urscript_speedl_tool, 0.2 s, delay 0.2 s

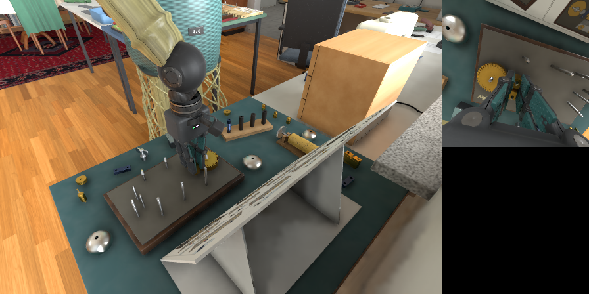R -71 399 411, 0 100 0, -74 0 -67, 14. Base. Camera 470, 0 65 76, 100 1 0

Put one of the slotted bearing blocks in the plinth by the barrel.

speedl(in_tool([0.000, 0.000, 0.023, 0.00, 0.00, 0.00]), a=5)
rq_move(239)
set_base([0.000, 0.000, 0.00])
